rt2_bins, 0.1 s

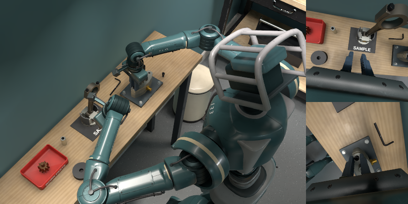R 520 -2 78, 1 1 -100, 99 -10 0, 17. L 462 240 146, 47 1 -88, 3 -100 0, 22. Base. Camera -155 707 1320, 37 -46 -81, -74 -67 4

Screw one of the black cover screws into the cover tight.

0 128 128 128 127 126 173 215 128 128 128 128 128 128 204 128 128 128
